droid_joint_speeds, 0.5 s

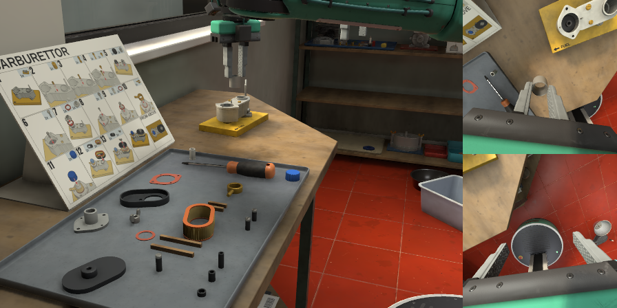R joints 102 37 -86 115 -77 96 -101, 487 -117 259, 0 0 -100, 0 -100 0, 110. L joints 97 42 -94 92 95 -90 28, 634 228 185, 0 0 -100, -39 -92 0, 26. Torso joints 575. Base. Camera -62 1171 404, 56 -75 -34, -80 -60 1

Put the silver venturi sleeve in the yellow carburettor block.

[0.00, 0.00, 0.00, 0.00, 0.00, 0.00, 0.00, 0.00, -0.02, -0.58, 0.01, -0.60, 0.03, 0.02, -0.33, 1.00, 0.000, 0.000, 0.000, 0.000]
